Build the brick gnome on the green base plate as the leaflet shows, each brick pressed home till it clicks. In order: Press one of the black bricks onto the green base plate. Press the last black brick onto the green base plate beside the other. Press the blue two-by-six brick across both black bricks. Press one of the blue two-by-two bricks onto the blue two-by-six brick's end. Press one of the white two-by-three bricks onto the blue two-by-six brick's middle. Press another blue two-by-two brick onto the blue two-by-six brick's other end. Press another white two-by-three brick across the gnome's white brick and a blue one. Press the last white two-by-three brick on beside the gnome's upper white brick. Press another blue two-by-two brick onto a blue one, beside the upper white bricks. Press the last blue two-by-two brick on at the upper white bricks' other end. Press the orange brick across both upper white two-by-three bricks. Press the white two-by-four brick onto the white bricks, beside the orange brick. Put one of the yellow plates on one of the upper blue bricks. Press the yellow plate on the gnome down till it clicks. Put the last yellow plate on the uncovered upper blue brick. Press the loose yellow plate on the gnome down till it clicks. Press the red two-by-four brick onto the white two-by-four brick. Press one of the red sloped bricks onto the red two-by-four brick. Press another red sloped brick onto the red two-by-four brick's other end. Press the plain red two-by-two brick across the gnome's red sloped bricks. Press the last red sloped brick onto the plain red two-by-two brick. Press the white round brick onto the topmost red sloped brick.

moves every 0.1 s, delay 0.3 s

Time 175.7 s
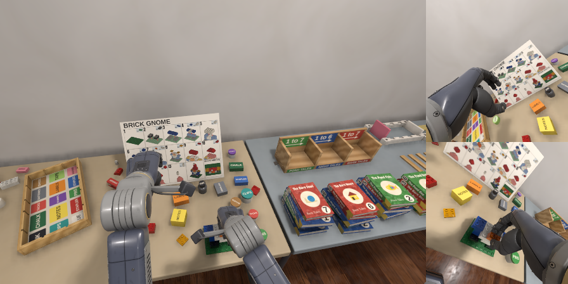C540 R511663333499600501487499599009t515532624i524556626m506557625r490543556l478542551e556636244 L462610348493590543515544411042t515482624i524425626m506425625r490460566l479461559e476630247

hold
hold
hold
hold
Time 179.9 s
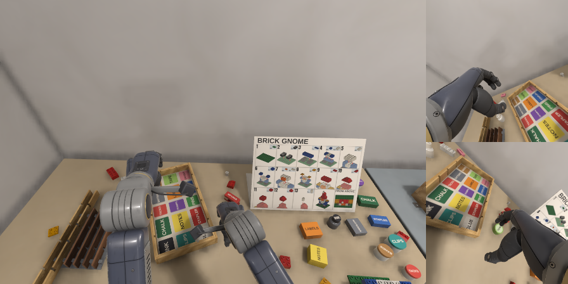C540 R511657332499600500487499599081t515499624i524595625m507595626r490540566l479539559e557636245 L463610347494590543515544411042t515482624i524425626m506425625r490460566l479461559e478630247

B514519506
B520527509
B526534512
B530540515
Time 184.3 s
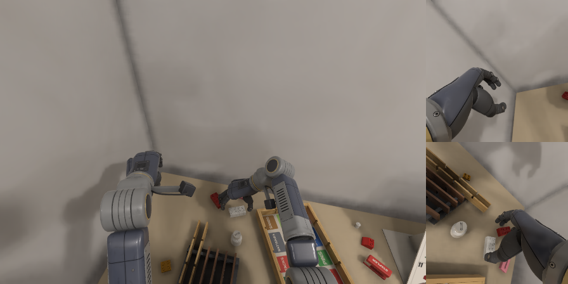C540 R523667357499600499400499509081t515499624i524595625m507595626r490540566l479539559e554629283 L462610347493590543515544411042t515482624i524425626m506425625r490460566l479461559e476630247

R504509508500489500500
R503510505500494500500
R501509502500497500500
R500505500
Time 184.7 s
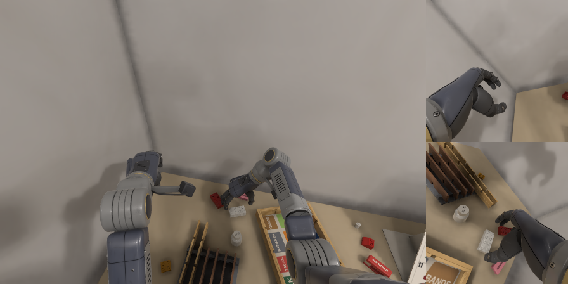C540 R526671363500600500401500484081t515499624i524595625m507595626r490540566l479539559e556622294 L462610347493590543515544411042t515482624i524425626m506425625r490460566l479461559e476630247

R499502499
hold
hold
hold
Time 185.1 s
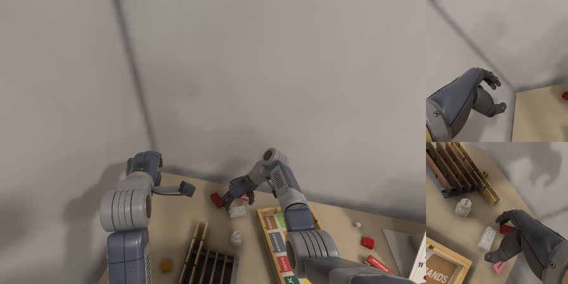C540 R526675364500600499402500480081t515499624i524595625m507595626r490540566l479539559e556619298 L462610347493590543515544411042t515482624i524425626m506425625r490460566l479461559e476630247

hold
R498508497
R497516496501501500500
R497519497
R499516499
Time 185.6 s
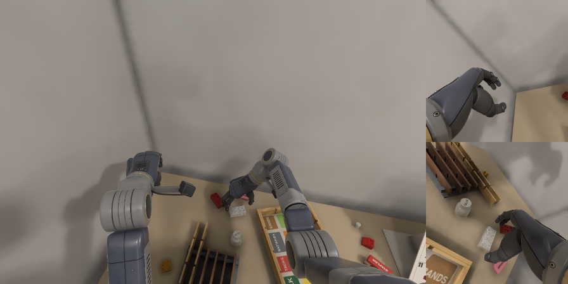C540 R526675364500600499402500481081t515499624i524595625m507595626r490540566l479539559e556619298 L462610347493590543515544411042t515482624i524425626m506425625r490460566l479461559e476630247

R500509499
R500502499
hold
hold
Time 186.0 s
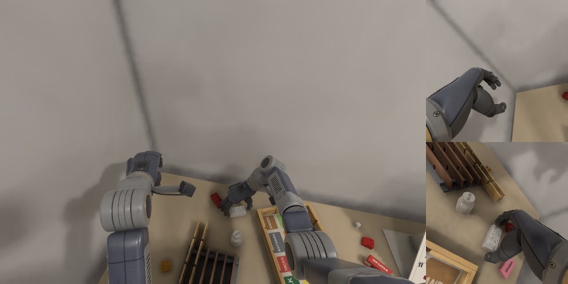C540 R525683363500600500402500481081t515499624i524595625m507595626r490540566l479539559e555619298 L462610347493590543515544411042t515482624i524425626m506425625r490460566l479461559e476630247

Rt500505500i500494500m500495500
hold
Rt500505500i500494500m500495500
Rt500505500i500494500m500495500
Rt500505500i500494500m500495500
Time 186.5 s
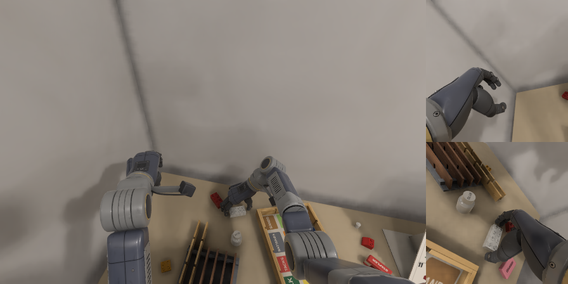C540 R525683364500600500402500481075t515502624i524591625m507592626r490540566l479539559e555619298 L462610347493590543515544411042t515482624i524425626m506425625r490460566l479461559e476630247

Rt500505500i500494500m500495500
Rt500505500i500495500m500495500
Rt501500500i499500500m500495500
Rt500501500i500499500m500499499
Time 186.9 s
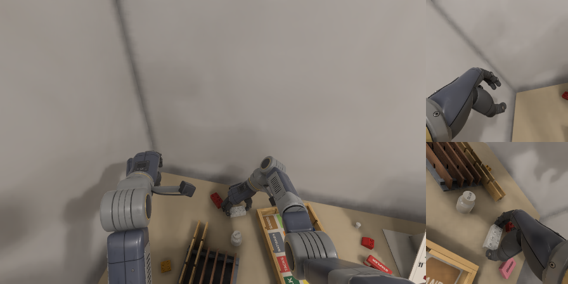C540 R525683363500600500402500481063t515507624i524584625m507586626r490540566l479539559e555619298 L462610347493590543515544411042t515482624i524425626m506425625r490460566l479461559e476630247

Rt500508500i500496500m500498499r500500499l500500499
Rt500516500i500493500m500495499r500500497l500500498
Rt501520499i499491500m500492499l501500497
Rr500500497
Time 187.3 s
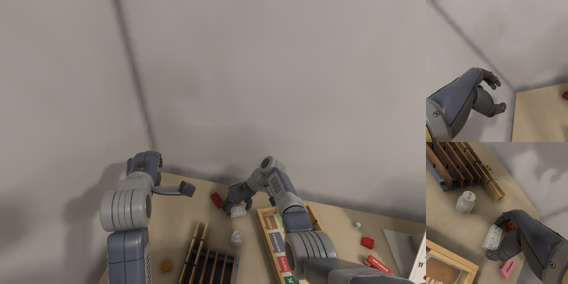C540 R525683363500600500402500481062t515507624i524583625m507583625r490540566l479539559e555619298 L462610347493590543515544411042t515482624i524425626m506425625r490460566l479461559e476630247

Rt501518498i499489499m499491498r500500497l501501497
Rr500500497
Rr500500497l500500498
Ri499490499m500491499r500500497l500500498
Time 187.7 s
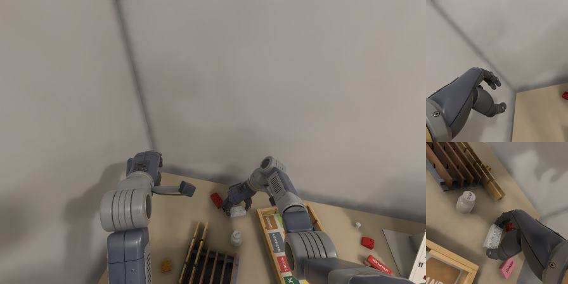C540 R525683364500600500402500481059t515509625i524583626m507583625r490540562l479539556e555619298 L462610347493590543515544411042t515482624i524425626m506425625r490460566l479461559e476630247

hold
hold
Rm500492499r499501498l500501498
R499495498
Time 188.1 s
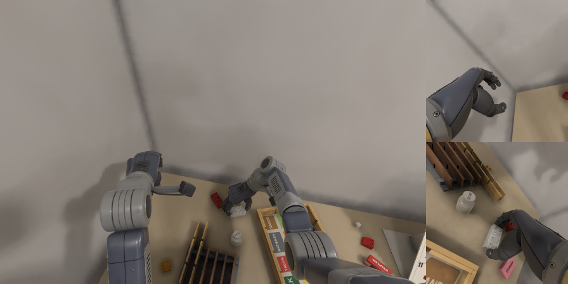C540 R525683364500600500402500481059t515509624i524582625m506583625r491540559l479540553e555619298 L462610347493590543515544411042t515482624i524425626m506425625r490460566l479461559e476630247

R499486498
R495481496500498500500r500502499l500501499
R488480493500495500500
R480481489500492500500
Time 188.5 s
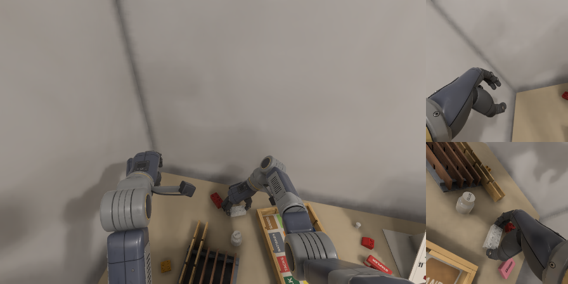C540 R525682363500600500402500481059t514509624i524582625m506583625r490541557l479541551e555619297 L462610347493590543515544411042t515482624i524425626m506425625r490460566l479461559e476630247

R474483486500490500500
R475487486500490500500
R480491488500493500500
R487495492500496500500
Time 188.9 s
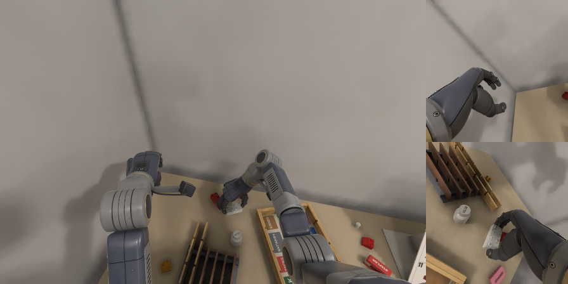C540 R519673360500600500404500473059t514509624i524582625m506583625r490543556l478541551e554621296 L462610347493590543515544411042t515482624i524425626m506425625r490460566l479461559e476630247

hold
hold
hold
R500497499 L500497499
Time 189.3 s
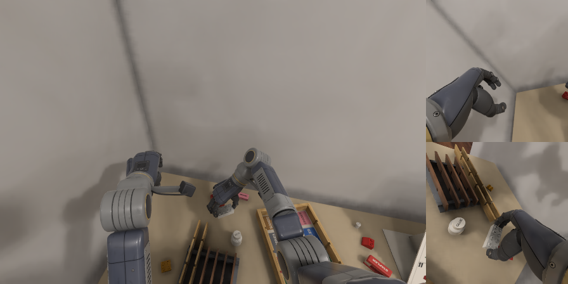C540 R512670356500600500407500464059t514509624i524582625m506583625r490543556l478541551e551621295 L462610347493590543515544411042t515482624i524425626m506425625r490460566l479461559e476630247

R500491499e500491502 L499492499e500492501
R500483499e500482502 L499484498e499483500
R500476499e500477502 L500477498e501478501
R500473499e500477502 L500473498e505476505
R500474499e500478502 L500474499e504477505
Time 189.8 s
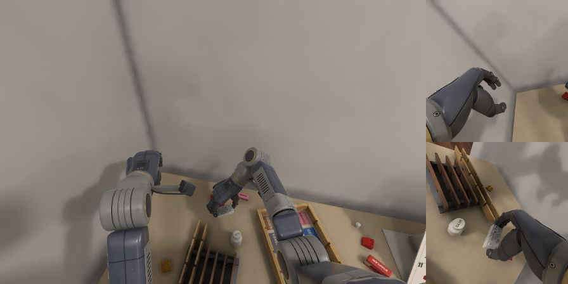C540 R512670356500600500407500464059t514509624i524582625m506583625r490543556l478541551e551621295 L462610347493590543515544411042t515482624i524425626m506425625r490460566l479461559e476629247

R500479499e500478502 L500479499e500479502
R499480499e500478502 L500480499e500479501
R499479499e499478502 L499480499e500479501
R500480499e499478501 L499480499e500480500
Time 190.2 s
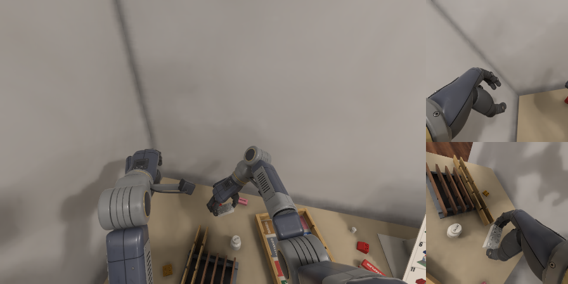C540 R512668356500600500407500464059t514509624i524582625m506583625r490543556l478541551e551621296 L462608347493590543515544411042t515482624i524425626m506425625r490460566l479461559e477629248

R500485498e500479501 L499485499e496482497
R500492498e500485501 L500492498e496489496
hold
hold
